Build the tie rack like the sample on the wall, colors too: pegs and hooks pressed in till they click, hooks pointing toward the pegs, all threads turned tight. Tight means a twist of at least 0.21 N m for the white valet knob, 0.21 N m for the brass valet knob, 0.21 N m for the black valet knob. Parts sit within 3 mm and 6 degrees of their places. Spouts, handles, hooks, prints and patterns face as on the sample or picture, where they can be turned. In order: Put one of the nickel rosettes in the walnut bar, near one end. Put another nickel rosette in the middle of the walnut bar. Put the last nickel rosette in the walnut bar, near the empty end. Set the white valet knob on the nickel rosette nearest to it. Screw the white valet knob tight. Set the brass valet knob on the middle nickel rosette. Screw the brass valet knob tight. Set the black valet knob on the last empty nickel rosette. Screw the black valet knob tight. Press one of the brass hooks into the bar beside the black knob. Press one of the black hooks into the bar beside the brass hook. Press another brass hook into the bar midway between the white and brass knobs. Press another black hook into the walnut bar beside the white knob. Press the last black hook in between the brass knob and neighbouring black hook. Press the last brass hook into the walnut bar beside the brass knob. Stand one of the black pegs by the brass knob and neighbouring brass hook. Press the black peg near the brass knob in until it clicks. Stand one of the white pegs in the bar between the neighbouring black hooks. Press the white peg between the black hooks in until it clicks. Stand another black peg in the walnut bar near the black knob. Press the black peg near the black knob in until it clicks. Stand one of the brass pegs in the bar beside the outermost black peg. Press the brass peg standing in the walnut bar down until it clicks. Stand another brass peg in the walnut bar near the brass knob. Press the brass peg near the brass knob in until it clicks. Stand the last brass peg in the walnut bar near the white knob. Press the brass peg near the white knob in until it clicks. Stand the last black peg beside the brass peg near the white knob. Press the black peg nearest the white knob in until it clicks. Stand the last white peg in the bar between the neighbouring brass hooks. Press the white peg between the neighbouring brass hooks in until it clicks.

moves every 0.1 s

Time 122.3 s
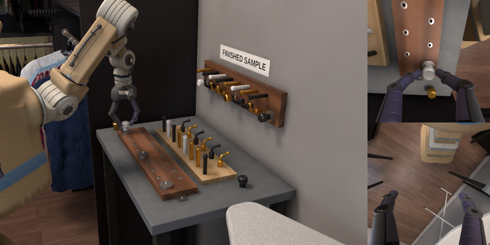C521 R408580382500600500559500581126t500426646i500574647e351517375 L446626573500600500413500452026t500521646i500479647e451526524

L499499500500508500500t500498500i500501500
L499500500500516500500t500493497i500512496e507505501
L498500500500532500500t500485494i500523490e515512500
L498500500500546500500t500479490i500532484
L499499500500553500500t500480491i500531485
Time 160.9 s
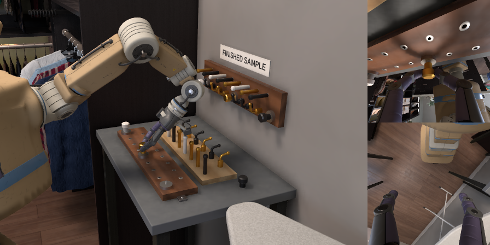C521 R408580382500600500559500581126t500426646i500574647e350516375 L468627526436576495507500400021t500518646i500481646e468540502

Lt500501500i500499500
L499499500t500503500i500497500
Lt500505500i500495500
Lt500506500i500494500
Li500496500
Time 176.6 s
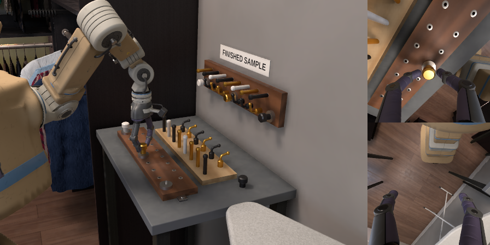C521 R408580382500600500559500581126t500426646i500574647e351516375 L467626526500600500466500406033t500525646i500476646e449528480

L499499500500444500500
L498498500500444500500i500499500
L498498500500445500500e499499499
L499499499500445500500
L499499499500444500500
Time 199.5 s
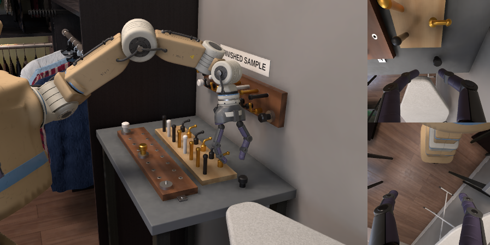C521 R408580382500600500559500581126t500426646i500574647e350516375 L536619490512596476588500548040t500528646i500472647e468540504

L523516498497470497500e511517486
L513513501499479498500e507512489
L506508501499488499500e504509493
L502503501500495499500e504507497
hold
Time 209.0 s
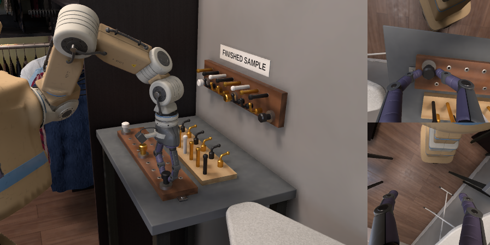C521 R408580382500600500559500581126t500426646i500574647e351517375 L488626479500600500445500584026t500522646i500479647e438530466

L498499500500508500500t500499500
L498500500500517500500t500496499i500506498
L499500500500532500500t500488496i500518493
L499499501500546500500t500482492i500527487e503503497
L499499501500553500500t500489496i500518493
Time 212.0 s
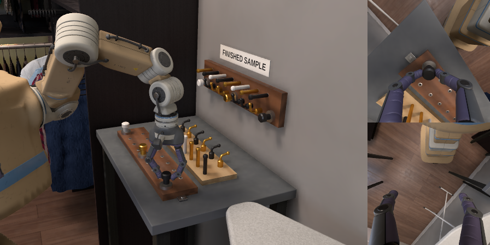C521 R408580382500600500559500581126t500426646i500574647e351516375 L488627479500600500402500522021t500519645i500482646e439534461

hold
Lt500484493i500526488
Lt500490496i500516494
L499498500500499499500t500497499i500506498
L499498500500497499500t500501500i500499500
L499498500500494500500t500502500i500497500
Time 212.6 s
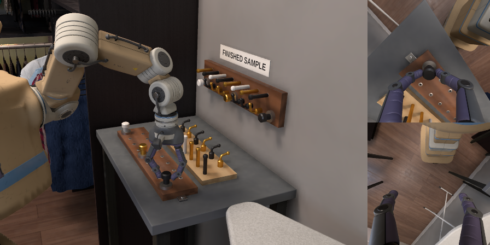C521 R408580382500600500559500581126t500426646i500574647e351516375 L488626479500600500402500520024t500521646i500481646e439534461

L499498500500488500500t500504500i500495500
L499498500500471500500t500505500i500494500e500496505
L499499500500454500500t500505500
L499499500500446500500t500502500
L498498500500445500500e500494507
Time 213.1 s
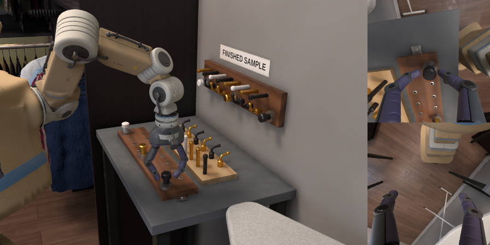C521 R408580382500600500559500581126t500426646i500574647e351516375 L488626479500600500409500459036t500527646i500474646e439532463

L498498501500445500500
L499498501500445499500
L499499500500444499500e500495507
L499499500500444500500
L499498500500445500500
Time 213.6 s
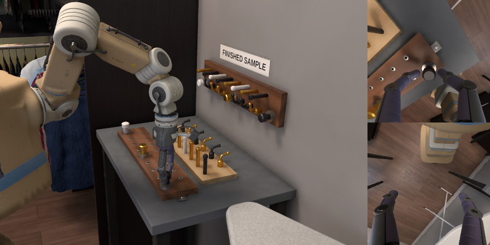C521 R408580382500600500559500581126t500426646i500574647e351516375 L488626479500600500489500401036t500527646i500474646e438529467

L499498500501444500500e500495507
L498498500500445500500
L498499500500444500500
L499499500500445500500e501501499
L499498500500444500500
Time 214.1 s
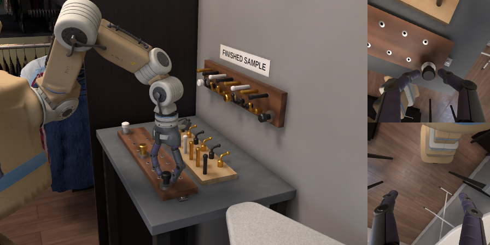C521 R408580382500600500559500581126t500426646i500574647e351516375 L488626479500600500581500441036t500527646i500474646e438527470

L499498500500445500500e501502497
L499499500501445500500
L499499500501444500500
L499498500500444500500e501502499
L499498501500444499500
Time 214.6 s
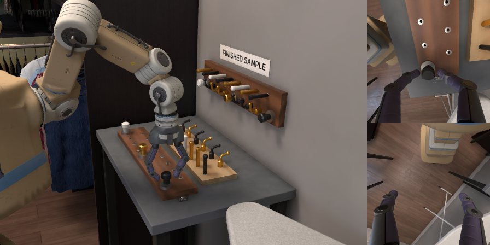C521 R408580382500600500559500581126t500426646i500574647e351516375 L488626479500600500591500540036t500527646i500474646e438527469

L499499500500445499500
L498499500500444500500e502500500
L498499500500444500500
L499498500500445500500e502501499
L499498500500445500500t500496500i500504500
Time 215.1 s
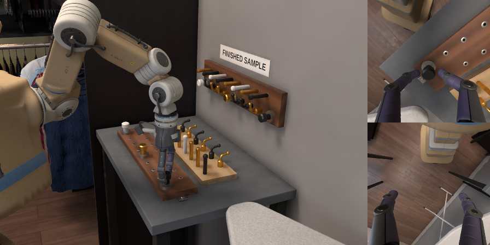C521 R408580382500600500559500581126t500426646i500574647e351516375 L488626479500600500512500599036t500527646i500474646e438527469

L499499501500444500500
L499499501500448499500t500496500i500504500
L499498500500469500500t500496500i500504500
L499498500500493500500t500496500i500504500
L499499500500507500500t500496500i500504500
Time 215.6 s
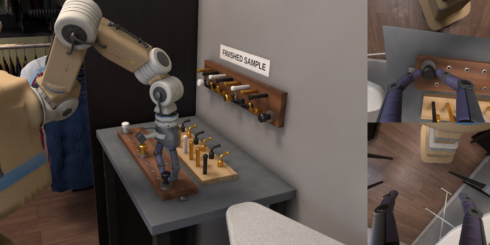C521 R408580382500600500559500581126t500426646i500574647e351516375 L488626479500600500447500585026t500521646i500479646e438526471

L499499500500516500500t500499500i500501500
L499499500500532500500t500492497i500512496
L498499500500548500500t500485494i500524490
L498498500500555500500t500479491i500531485
L498498500500554500500
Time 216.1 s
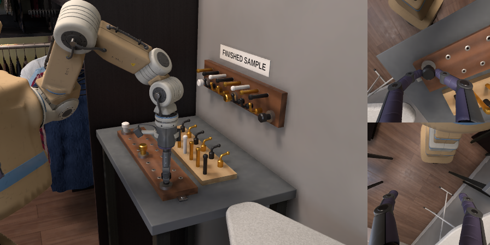C521 R408580382500600500559500581126t500426646i500574647e351516375 L488627479500600500510500599021t500519645i500481646e438528468

L498498500500555500500t500480491i500531485
L498498501500555500500
L499498501500554500500e503505496
L499498501500555500500
L499498501500556500500
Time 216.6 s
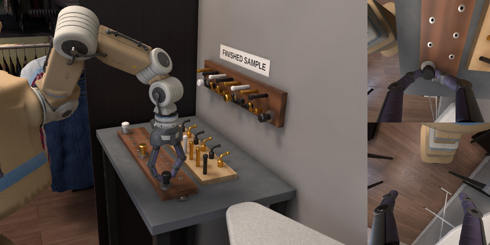C521 R408580382500600500559500581126t500426646i500574647e350516375 L488627479500600500591500542021t500518645i500481646e438531464

L499498501500555500500
L499498502500556500500
L499497502500554500500e502503498
L500497502500555500500e501497504
L500498502500555500500
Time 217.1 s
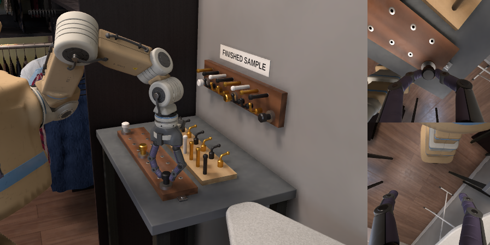C521 R408580381500600500559500581126t500426646i500574647e350516375 L488627479499600500583500444021t500518645i500481646e439533462

L500498502500555499500e501503498
L500497502500555499500e500499502
L501497502500556500500e501498503
L501498501500554500500
L501497501500554499500e501499502
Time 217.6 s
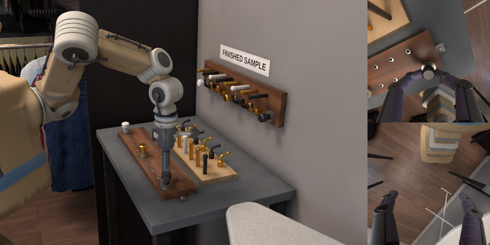C521 R408580382500600500559500581126t500426646i500574647e351516375 L487627479499600500494500400021t500519645i500481646e439533462

L501497501500555499500
L501497501500556500500e502501500
L501497500500555500500e502498504
L501497500499555500500
L501497500499556500500e502502499
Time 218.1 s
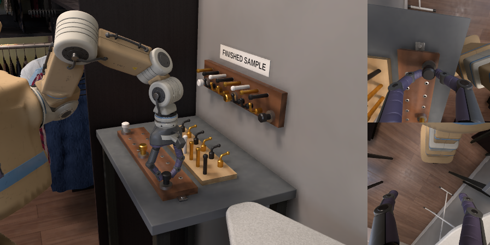C521 R408580382500600500559500581126t500426646i500574647e351516375 L487627479499600500411500455021t500519645i500482646e439533462

L500497500500555499500e501500500
L500497499500550499500
L500497499500532500500
L500497499500512500500
hold
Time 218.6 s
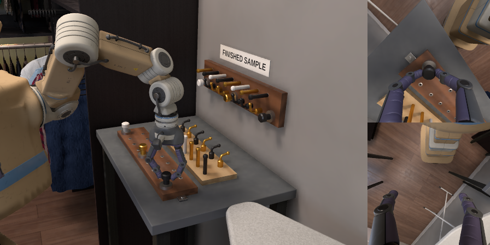C521 R408580382500600500559500581126t500426646i500574647e351516375 L488627479500600500403500523021t500519645i500482646e439534461

hold
L499497499500498500500t500484494i500523490
L499497499500496500500t500495498i500508497
L499497499499494499500t500501500i500499500
L499497500499488499500t500503500i500497500
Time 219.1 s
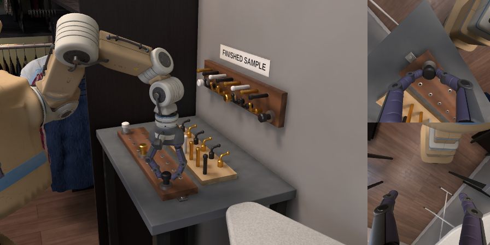C521 R408580382500600500559500581126t500426646i500574647e351516375 L488627479500600500402500519023t500521646i500481646e439534461

L499498500500470500500t500504500i500495500e500496505
L499498500500453500500t500505500i500494500
L499498500500445500500t500505500
L498499500500445500500t500502500e500494507
L499499500500445500500
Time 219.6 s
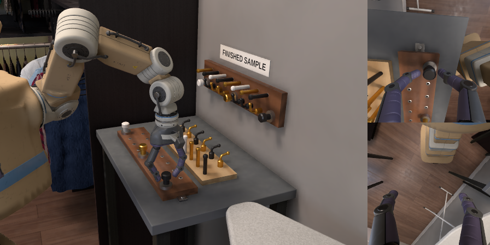C521 R408580382500600500559500581126t500426646i500574647e351516375 L488626479500600500419500441036t500527646i500474646e439531464

L499498500500445500500
L499498500501445500500e499495506
L499498500501444499500
L498499500500444499500
L498499500500443500500e501495508
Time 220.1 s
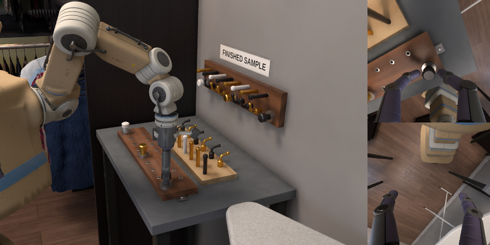C521 R408580382500600500559500581126t500426646i500574647e351516375 L488626479500600500509500400036t500527646i500474646e438528467

L499498500500444500500
L499498500500446499500
L499499500500444500500e501501499
L499499501500445500500
L499498501500445500500e502502498
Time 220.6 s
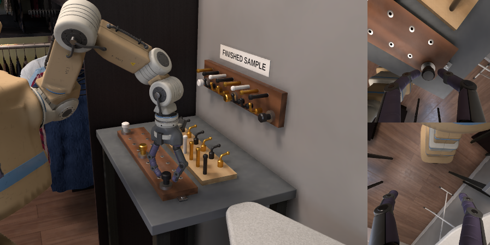C521 R408580382500600500559500581126t500426646i500574647e351516375 L488627479500600500591500459036t500527646i500474646e438527470

L499498500500444500500
L499499500500444500500
L498499500500446500500e501501499
L498498500500444500500
L499498500500444500500
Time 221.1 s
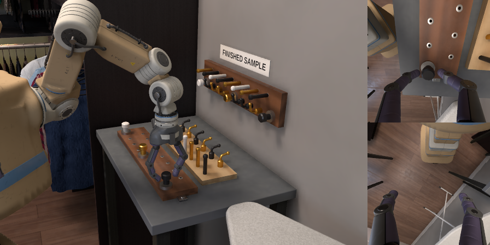C521 R408580382500600500559500581126t500426646i500574647e351516375 L488626479500600500582500558036t500527646i500474646e438527470

L499499500500444500500e502502498
L499499500500444500500
L499498500500446500500e501502499
L499498500500444500500t500496500i500505500
L499499500500444500500
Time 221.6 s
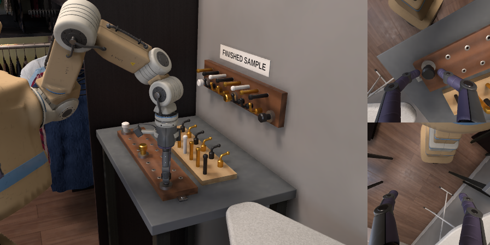C521 R408580382500600500559500581126t500426646i500574647e351517375 L488626479500600500490500600035t500526646i500475646e438527470

L499499500500449500500t500496500
L498498501500470500500t500496500i500505500
L499498501500493500500t500496500i500505500
L499499500500507500500t500496500i500501500
L499499500500517500500t500497499i500506498
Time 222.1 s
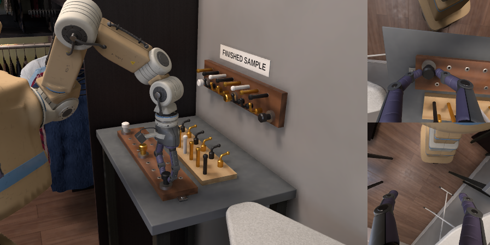C521 R408580382500600500559500581126t500426646i500574647e351517375 L488626479500600500450500586025t500521646i500480647e438526471

L499499500500532500500t500489496i500518493
L499499500500547500500t500481492i500529487
L498498500500553500500t500486494i500523490
L498498500500555500500t500489496i500518493
L498498501500555500500t500487495i500521491
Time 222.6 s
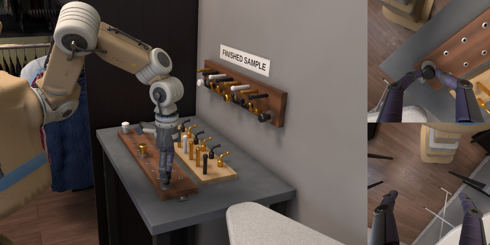C521 R408580382500600500559500581126t500426646i500574647e351517375 L488627479500600500530500595021t500519645i500481646e438529467

L499498501500555500500t500485494i500524490e502504495
L499498501500555500500t500483493i500527488
L499498501500554500500t500481491i500530485
L499498501500555500500
L499498502500555500500t500481492
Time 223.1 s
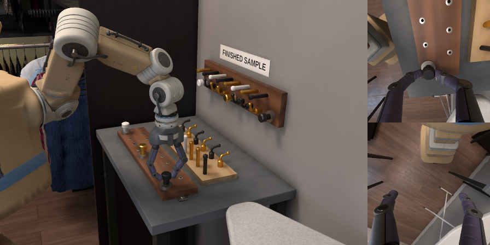C521 R408580382500600500559500581126t500426646i500574647e350516375 L488627479500600500597500523021t500519645i500481646e439532463

L499497502500555499500e502505496
L499497502500555499500
L500498502500554500500e501498503
L500498502500555500500
L500497502500554500500e502501500
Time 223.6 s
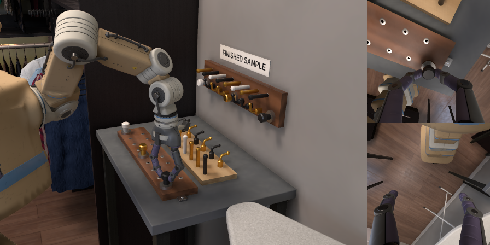C521 R408580382500600500559500581126t500426646i500574647e350516375 L487627479500600500569500427021t500519645i500481646e439533462

L501497501500554500500e501498503
L501498501500556500500
L501497501499554499500
L501497501499555499500e501499502
L501498501500554499500e501497504
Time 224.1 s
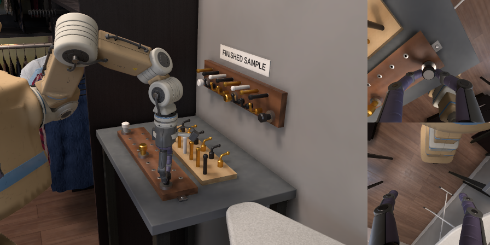C521 R408580382500600500559500581126t500426646i500574647e351516375 L487627479500600500474500404021t500519645i500482646e439533462

L501497500500555500500
L501497500500555500500e501499502
L501497500500556500500
L500497500499556499500e501501500
L500497499499554499500e501499501
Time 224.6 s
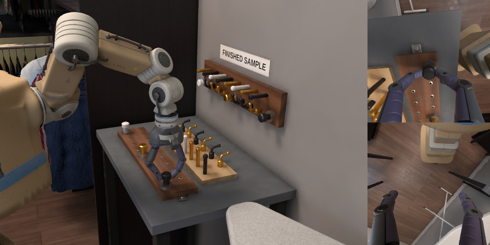C521 R408580382500600500559500581126t500426646i500574647e351517375 L488627479500600500404500474021t500519645i500482646e439533462

L500497499500551500500e501498503
L500497499500533500500
hold
hold
hold
Lt500490496i500515494
